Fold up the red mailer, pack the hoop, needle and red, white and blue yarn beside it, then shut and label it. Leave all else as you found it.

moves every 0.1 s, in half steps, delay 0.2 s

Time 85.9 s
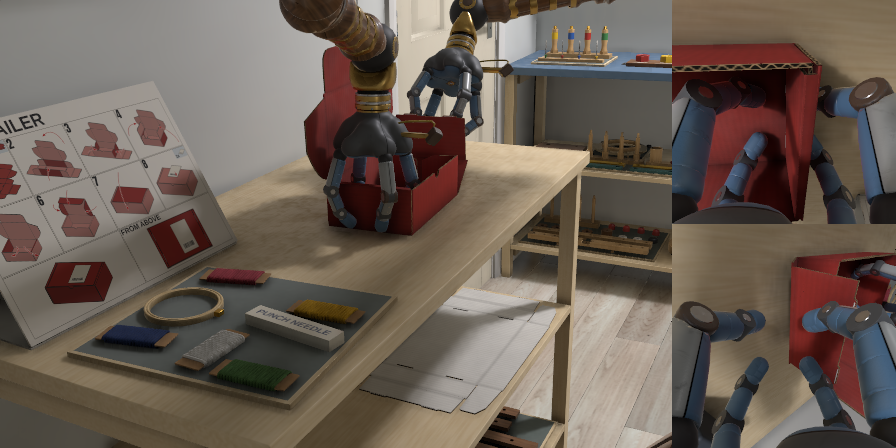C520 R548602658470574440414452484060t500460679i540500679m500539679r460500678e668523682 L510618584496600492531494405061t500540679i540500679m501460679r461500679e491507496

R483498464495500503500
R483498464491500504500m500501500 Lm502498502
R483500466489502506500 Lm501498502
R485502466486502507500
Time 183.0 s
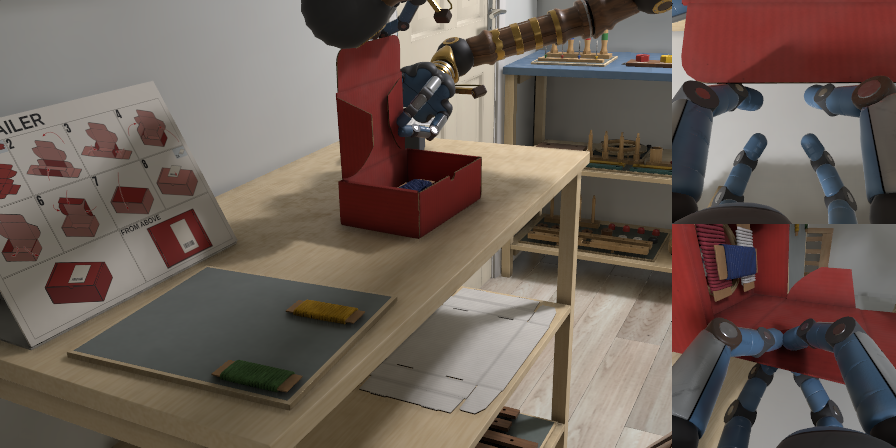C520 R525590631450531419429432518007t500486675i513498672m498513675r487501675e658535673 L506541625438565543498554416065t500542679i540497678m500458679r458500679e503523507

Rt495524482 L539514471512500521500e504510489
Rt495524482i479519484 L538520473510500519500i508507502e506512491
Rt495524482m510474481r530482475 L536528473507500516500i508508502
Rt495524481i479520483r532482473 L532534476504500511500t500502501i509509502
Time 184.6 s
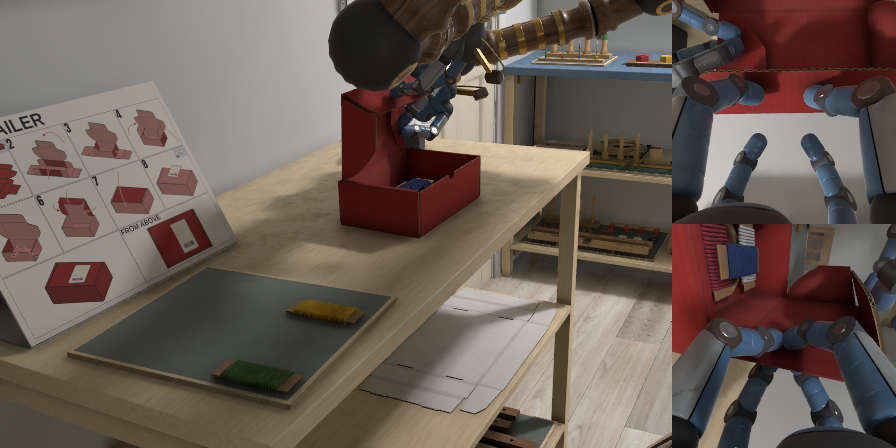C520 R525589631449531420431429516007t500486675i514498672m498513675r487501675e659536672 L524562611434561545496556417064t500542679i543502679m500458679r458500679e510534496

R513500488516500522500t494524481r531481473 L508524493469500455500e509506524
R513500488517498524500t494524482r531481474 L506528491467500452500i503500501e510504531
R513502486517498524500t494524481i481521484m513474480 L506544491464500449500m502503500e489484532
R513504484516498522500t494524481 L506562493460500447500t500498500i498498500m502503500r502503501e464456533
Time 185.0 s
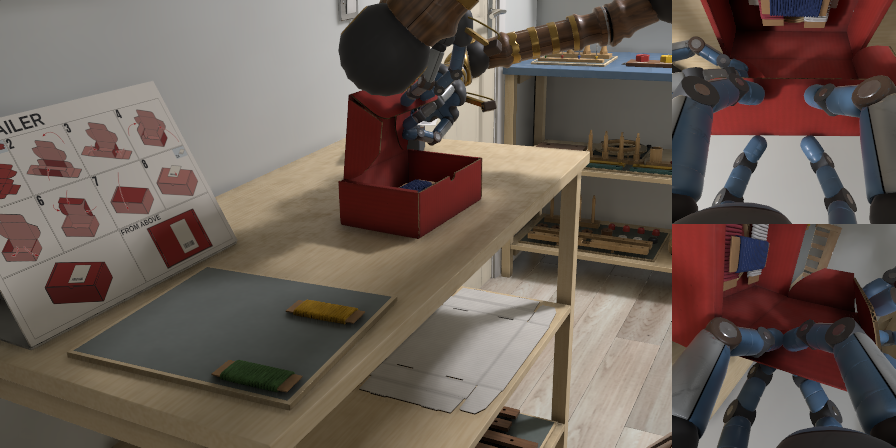C520 R528590629443531424445416507007t500486675i512499671m496513675r486500675e666540668 L527566610461588527512534407068t500542679i543502679m498455679r455497678e513537500

R513504486516498522500t494524482m514474480r531481474 L501576496461500445500t500493497i488498496m499508499r507499500e455444531
R509498488509498516500t500521486i476503481m503471476r533500474 L492564500470498457500t500487495i479498492m492508500r509492500e469460522
Lt500487495i480498493m498514495r513496496e488482510
R505492495 Lt500495499i491498498m500506499r505500499
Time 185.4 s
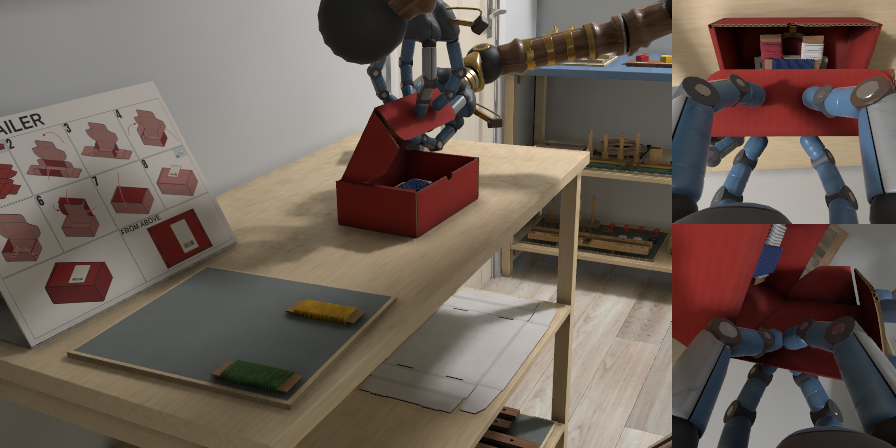C520 R530592627438529427462408496006t500487674i513497672m498512674r486500675e672544661 L530576607495600503518504402056t500538677i540502677m501463676r463501676e507528506

Lt500503501i503498501m502498501r497501501
R503496496502500500500t500517488i481504486m503474480r528498479
R500498498t500512492i488504492m503481486r521498486 Lt500504502i506498502m502495502r494502502
Lt500503502i504498502m502495502r495501502
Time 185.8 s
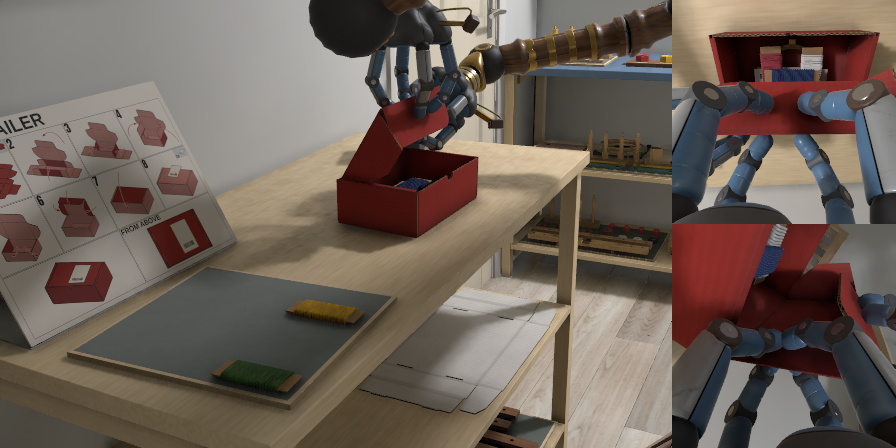C520 R530591627438529428462407495005t500487674i513496671m498512674r487502675e674545660 L531576607500600500519500402048t500534676i532502675m498466675r467498675e505526508

Rt500513492 Lt500503502i504498502m502495502r495501502
Rt500514491i486504490m503479485r523498484 Lt500503501i503498501m501496501
Rt500517488i482504487m503475481r526497480 Lr497500501
Rt500520486i479505484m503472477r530497477 Li502498500
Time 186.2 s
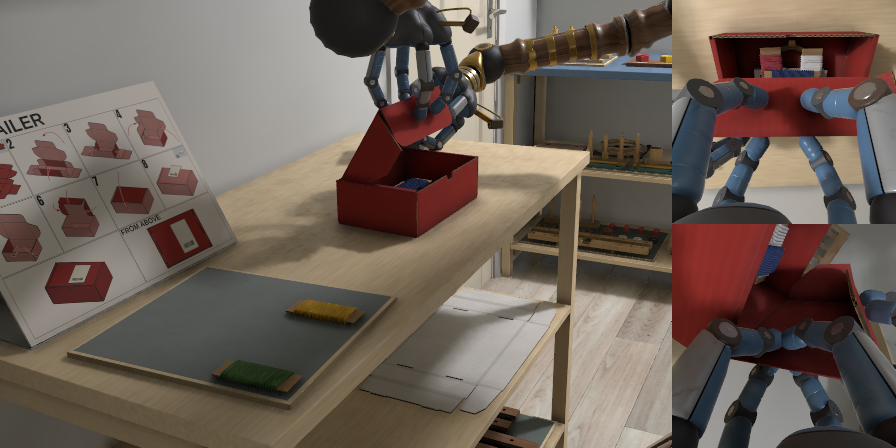C520 R530592627438530428462408495006t500486675i513496672m498512674r486502675e674545661 L531577607500600500519500402057t500537678i538502678m499461678r460500678e505526508

Rt500521486i477505483m503470476r531497476 Lm501498500r498500500
Lt500501500
hold
Rt500514491i485503489m502479485r522498485 Lt500497499i494499499m500505499r505500499
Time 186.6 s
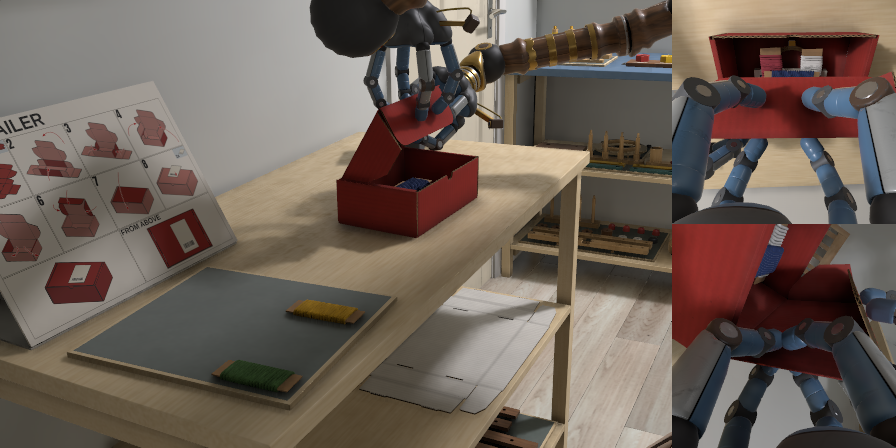C520 R530591627438530428462408495005t500487674i512496671m498512674r487502675e674545661 L531577607500600500519500402062t500539678i540501678m500458678r458500678e505526508

Rt500503498i496501498m501495497r506499497 L501502496m500506498r506500498e492490500
Rt500499500i501500500m500501500r499500500 L501504494e488482499
R504496499t500499500i502500500m500501500r499500500 L501504494e486480499
R507496504t500499500i502500500m500502500r499500500 L503502495m501505499e488484499
R514494511t500499499i502501500m500502500r499500499 L504504493e494492501
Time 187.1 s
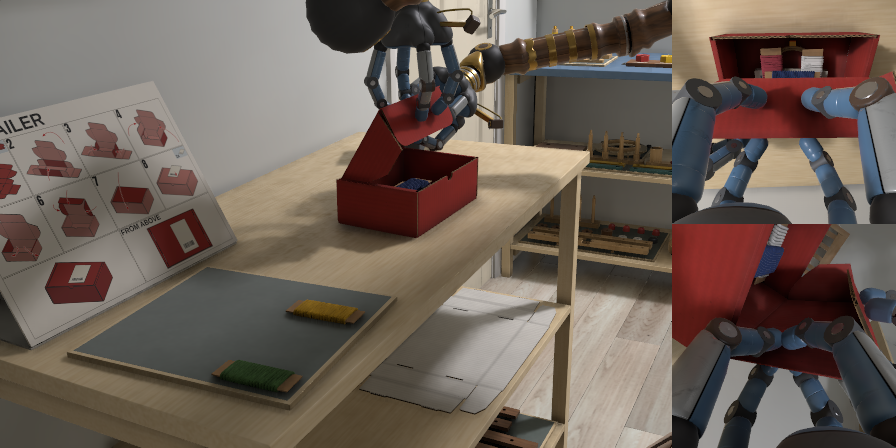C520 R530591627438530428462408495007t500486675i513496672m497513674r486502675e674545661 L531577607500600500519500402060t500538678i539501678m499459678r460499678e504524508

R521492519t500492500i510502502m501510501r491500500 L503502495
R531488527t500484502i520504505m502515503r486499502e516486512
R538484534t500484503i523505506m502515504r486499503e521482515 L503502495
R543480546t500491502i521505505m501511503r490499503e526482512 L506504493501500504500
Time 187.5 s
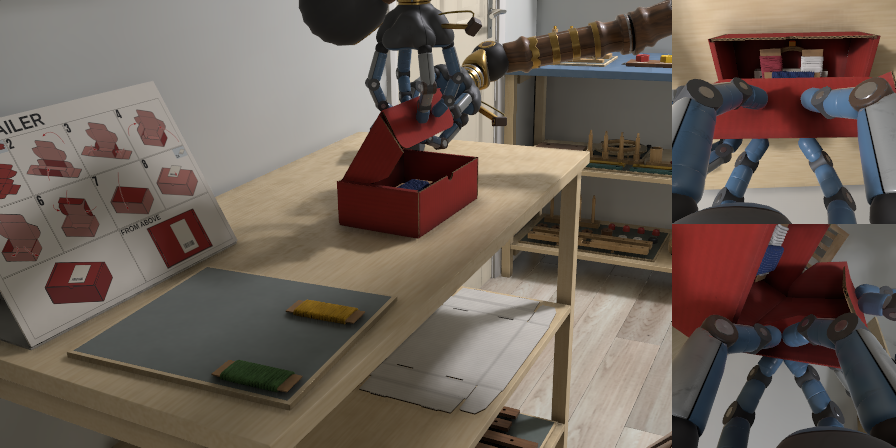C520 R533591630438530428462407495016t500481675i518495673m497517675r482502675e677544661 L531577606500600500519500402059t500538678i538501678m498459678r460498677e502522507

R545476546500500498500t500498501i506502502e528478514 L510508492506500509500
R542480531502502488500i496500501m501503501 L517518485511500517500
R540482515504504480500i492499500 L523526480515500524500
R547478512506506473500r499499500 L525532481519500528500
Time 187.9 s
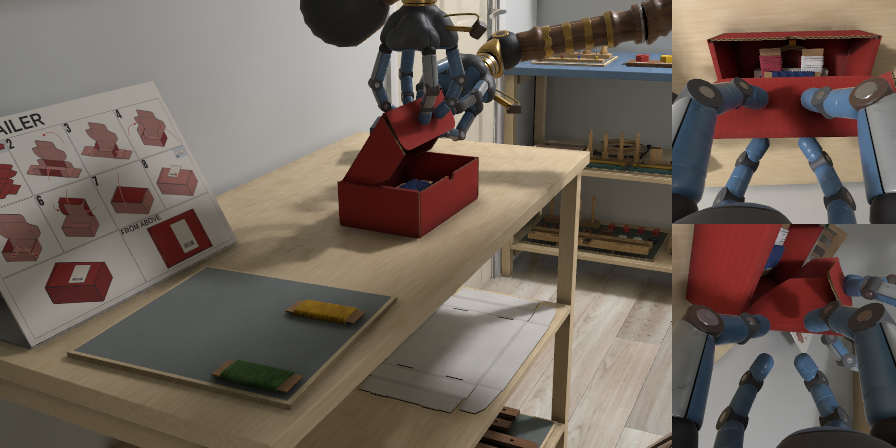C520 R542586640437530428462408495046t500466678i541501679m499532678r468501678e684539663 L533578606496600502519503402059t500538678i537502678m498460678r461499677e502523506

R554474513509508467500m500501500 L525536481520500531500
R561472519509508465500t500499500 L522536482519500528500
R565472520510508463500e530396560 L519534486517500526500
R563472519510508463500e523390558 L515534489515500524500
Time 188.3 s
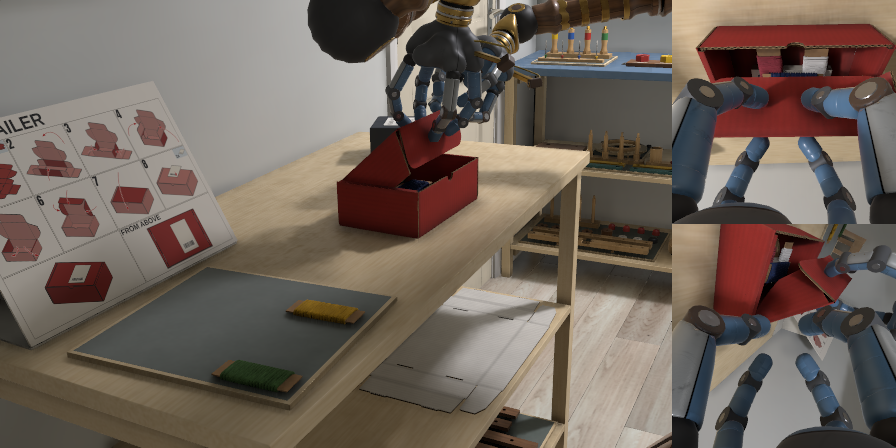C520 R553583644441546433444418493047t500467678i534500679m500533679r467500679e694526672 L537585602476596516516520403058t500538678i538502678m498460677r461499677e505527500

R561472519508508463500e514394550 L513532488514500521500
R557474518507508465500e505404542 L510530490514500519500
R550476515508506471500e499416535 L510528492512500519500e518522494
R539482510507504477500e495436525 L508524491511500517500e519522496
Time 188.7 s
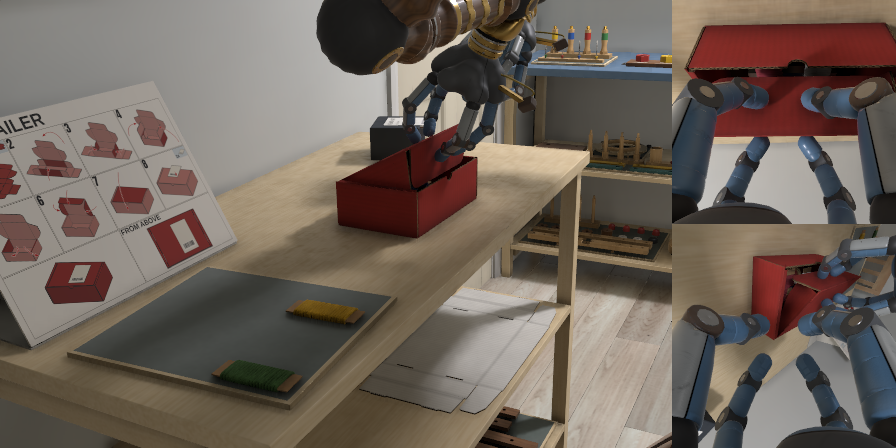C520 R568577649453566441422438493048t500466678i534500679m500534679r467500679e701502684 L540591601459587527511535407058t500538678i537502678m498460677r461498677e507530498

R527488506504502482500 L506520493507500514500e510512500
R514492501 L503510496505500507500
R504496499500500498500
hold
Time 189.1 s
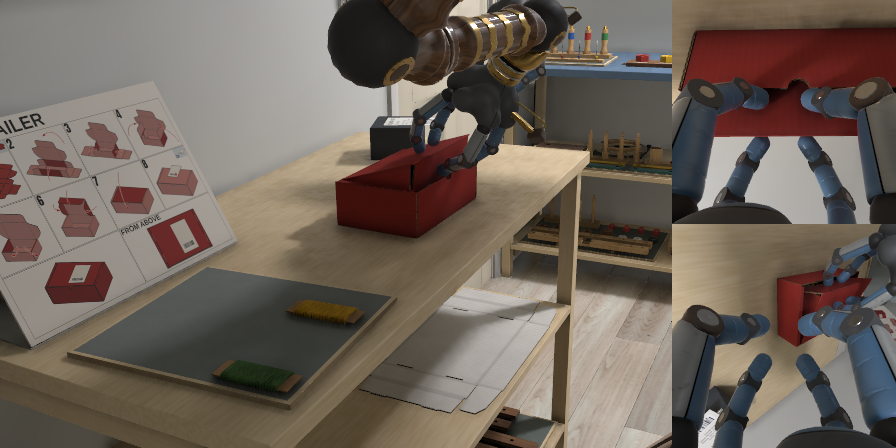C520 R577574652464576446412453494048t500466678i534500679m500534679r467500679e701487689 L541596600448578534506544410058t500538678i536502677m497460678r461498677e510534497

hold
hold
L507500495492498488500
L514494493485496476500t500501500i501498500m503502499r501502500
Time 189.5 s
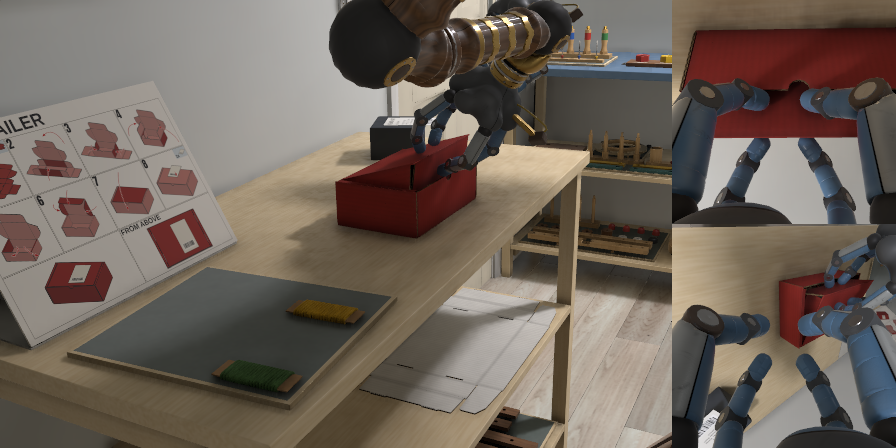C520 R578574652464577446411454494048t500466678i534500679m500534679r467500679e701486689 L542596600448578535506544411057t500537677i536502677m497460678r460498677e510534497

R500498498 L514492493483496474500t500507501i507498501m503496501r496502501
L509496494483498474500t500511502i512498502m502491502r491501502
L507500495483500472500t500510501i512500502m501490502r490501502
L505502495483500472500m501491501r492501501
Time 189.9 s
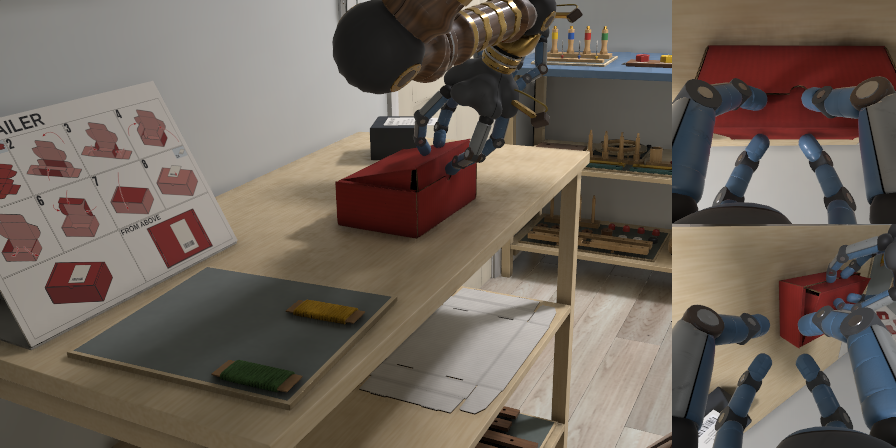C520 R577574653464577446411454494048t500466678i534500679m500534679r467500679e701486689 L544596598460588525514533407062t500541678i539500678m499459678r459499677e511535496

L503506495485500474500t500503500m502494501r494501501
L501510496486500479500i501500500m502496500e501500506
L503514496489500483500e500500508
L503516496494500489500m501499500r499502500
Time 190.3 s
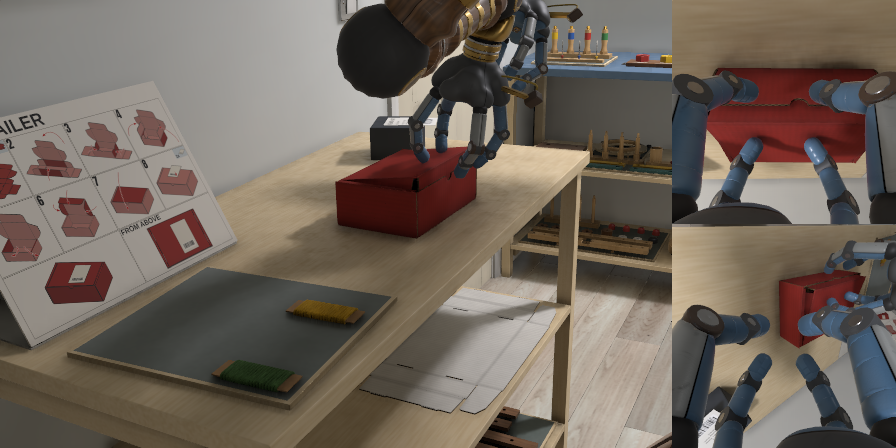C520 R577574653464577446411454494048t500466678i534500679m500534679r467500679e701486689 L546597597479597514519518404080t500549679i549500679m500449679r450499679e512537496

L503514496
L503512496m499502500
L501510496500500500500r501501500
L501508496m499502500r502501500
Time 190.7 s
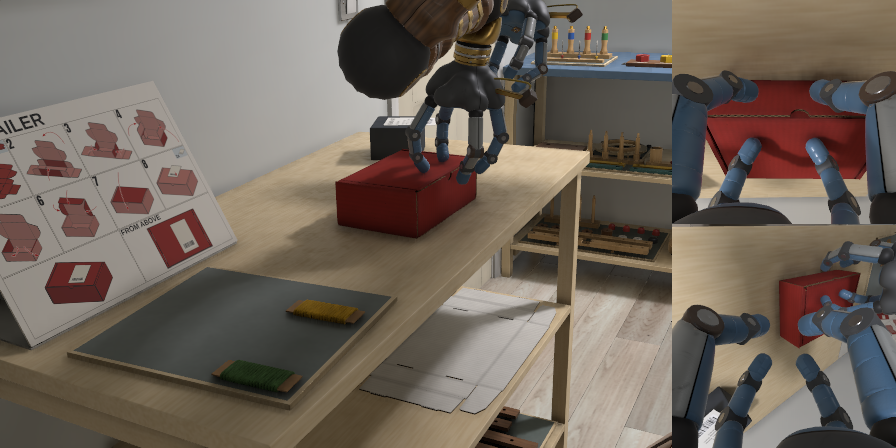C520 R577574653464577446411454494048t500466678i534500679m500534679r467500679e701486689 L546600597485598510520513403082t500549679i549500679m501448679r448500679e513537496

hold
L500504498m500502500r502501500
Lr503501500
L501504496
R500500500502498500500t500502500i497500500m500497500r502500500 L501502496t500497500i497500500m500504500r504500500
R496502509515490505500t500504500i496500500m500496500r504500500 L501490496t500492500i491500500m500509500r509500500
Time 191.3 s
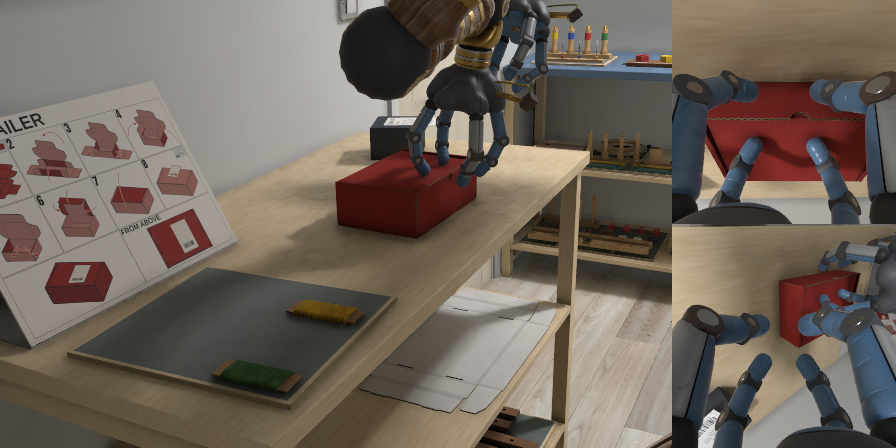C520 R577574653464577446411454494048t500466678i534500679m500534679r467500679e701486689 L546601597485598510520513403080t500549679i549500679m500450679r448501679e513537496

R492506521532480513500 L501476496t500488500i487500500m500513500r513500500
R487510532549470520500t500506498i490500496m500490496r510500496 L491466494500500498500t500488500i487500500m500513500r513499500
R486512538558462524500t500501500i499500500m500499500r501500500e485464515 L481464492503500496500t500488500i487500500m500513500r513499500
R487514542562460525500t500505498i492500497m500492497r508500497e490472510 L466470487506500491500t500495500i494500500m500507500r512500500
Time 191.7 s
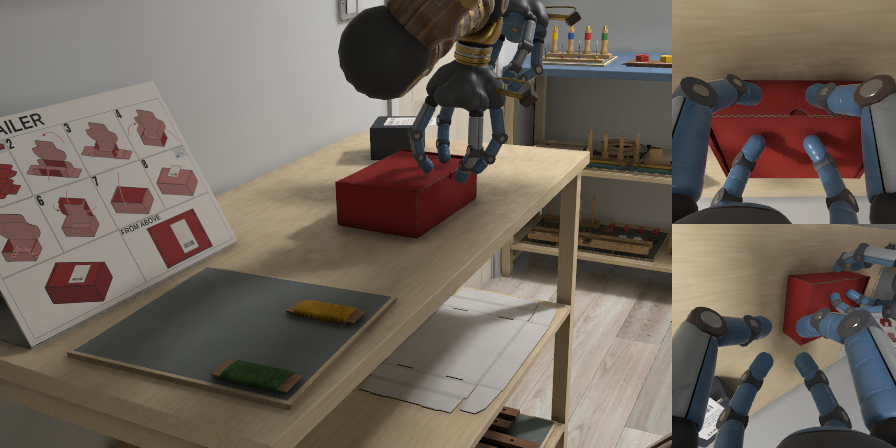C520 R576575656465581453415452481042t500469678i530500679m500530679r470500679e700484691 L546599597485598510520513403065t500542679i542500679m500457679r456501679e513537496

R487516542564460526500t500511495i484500493m500485493r515500493e500490502 L453480480509502488500t500495500i494500500m500506500r506500500
R485516544564462526500t500499501i503500501m500503501r497500501 L443484478509502488500t500497499i495500498m500505498r505500498
R487516544564462526500r491500504 L441484477509502488500t500488495i483500492m500517492r515500492
R487516544566460528500i512500505m500512505 L441484479511502486500t500498499i496500498m500504498r505500498e493482437
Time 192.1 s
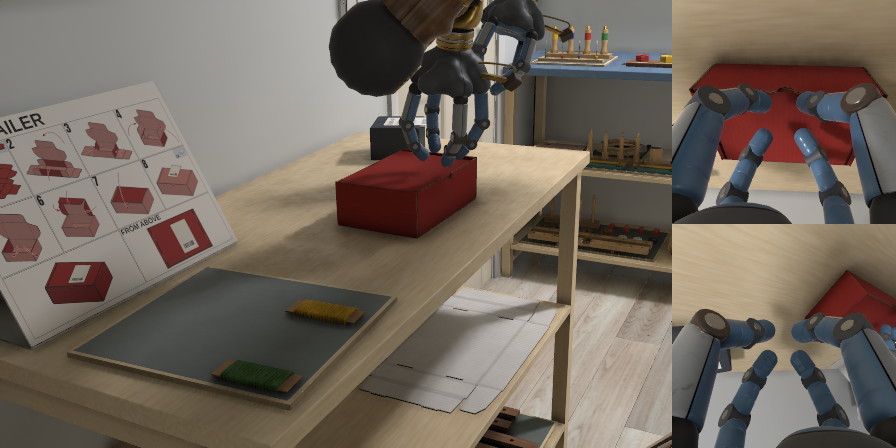C520 R573579667458589481437456436025t500476676i521500675m500521675r479500675e699478692 L539593595491599514520515403043t500531679i531500679m500469679r470500680e510535488

R489518545566460528500 L441484479511502486500t500493497i489500495m500511495r512500495e494484440
R489520545564460528500m500502501 L441486477511502486500t500504503i508500504m500493504r493500504e499488445
R488520547564462528500 L441486477511500486500t500499500i498500500m500501500r501500500e500488449
R488520547566462528500 L441486477511500488500t500505502i509500504m500492504r491500504e501488455
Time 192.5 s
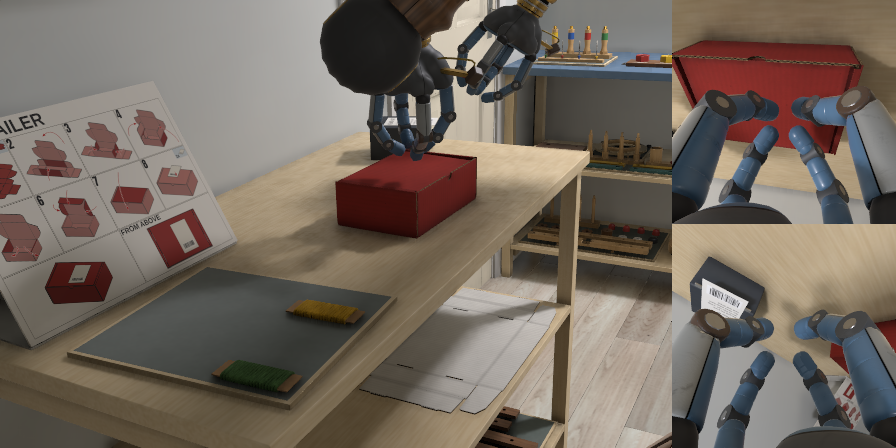C520 R569582677444583504465481408038t500471678i528500678m500528678r471500679e705485688 L528590591500598520521520404027t500525676i521500675m500478675r478500675e508531473

R488520547564460528500 L443486478509502488500t500503501e503492464
R488520549562462527500 L451488481508502489500e502492472
R489522545560464527500 L456490485508500491500t500501501r498500501
R493518535550470523500 L466492487506500491500
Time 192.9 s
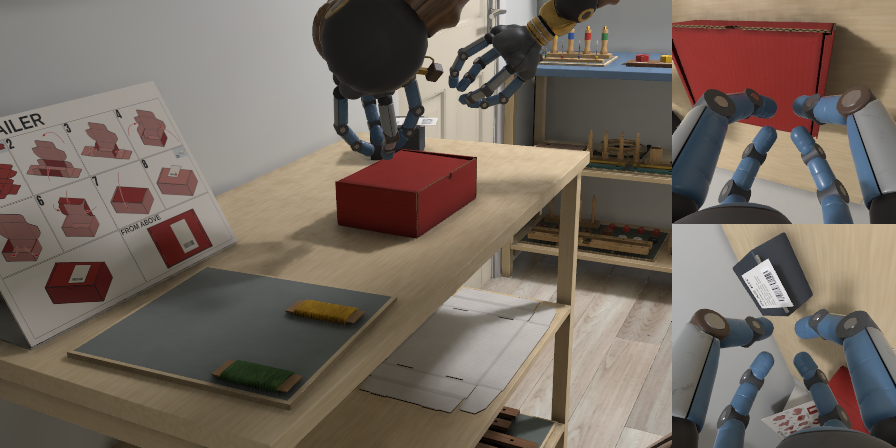C520 R565586690423560520499530405039t500471679i529500679m500530679r470500679e714500677 L514587587512595528522526406034t500527678i526500678m500474678r474500678e509529463

R497514526536478516500 L474492488506500493500
R499508512519490508500 L488496491
L495498495
hold
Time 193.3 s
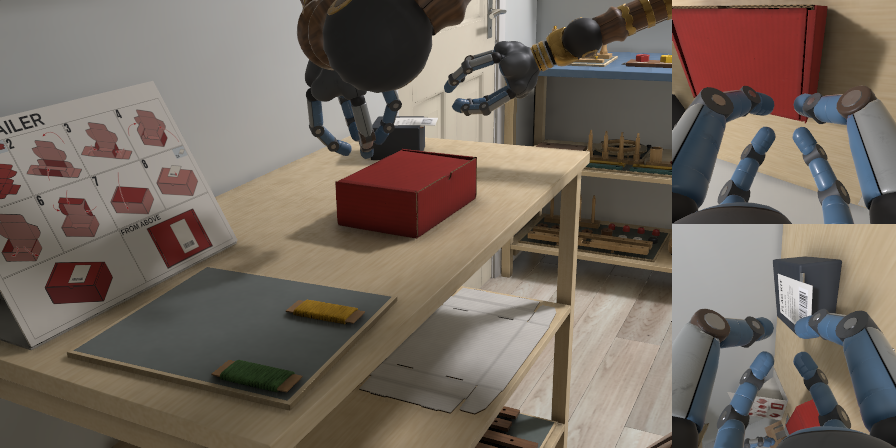C520 R562590698410539518512563424039t500471679i529500679m500530679r470500679e717517663 L506585584518593533523529407036t500528679i528500679m500472678r472500679e509528458

R500498498
hold
hold
L502500498
hold
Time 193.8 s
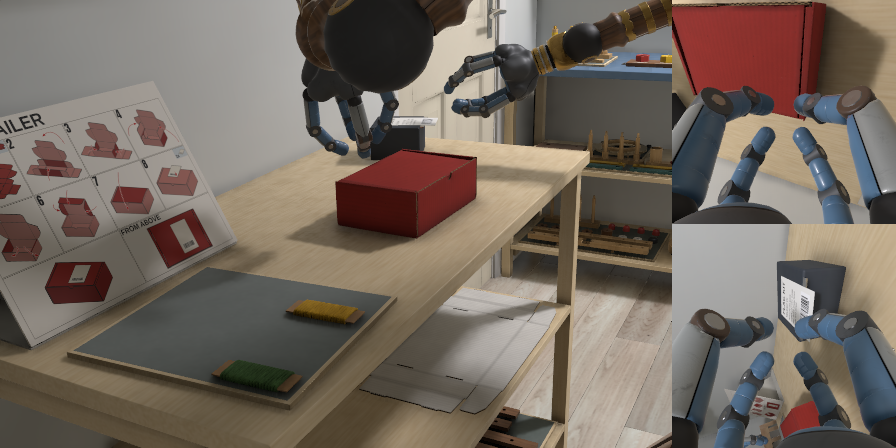C520 R562590699409538519512565425039t500471679i529500679m500530679r470500679e717519661 L505584584518593533524529407036t500528679i528500679m500472678r472500679e509528458

hold
hold
R492522500
R483548503
R478554506
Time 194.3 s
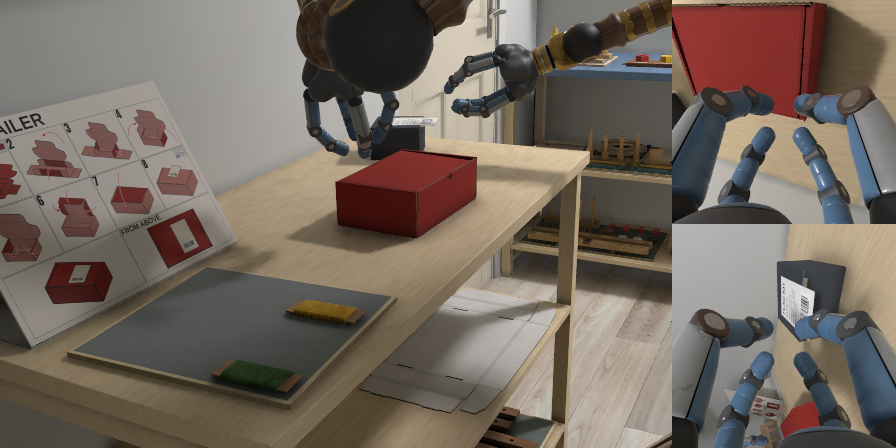C520 R562590699409538519512565425039t500471679i529500679m500530679r470500679e717519661 L506585584518593533524529407036t500528679i528500679m500472678r472500679e510528458

R476546505
R474530505500500500500
R472516504 L503498496
R471506504
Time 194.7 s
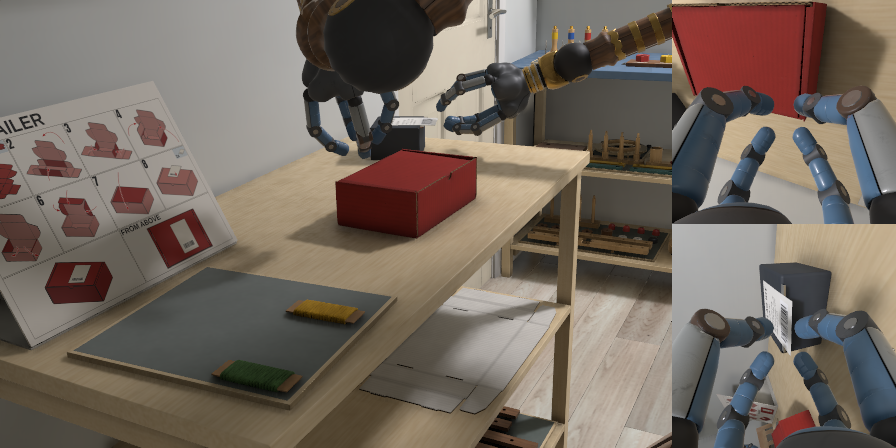C520 R557601700409537518512565425039t500471679i529500679m500530679r470500679e710528659 L505585584518593533524529407036t500528679i528500679m500472678r472500679e509528458

R471502502
R481498502
hold
hold
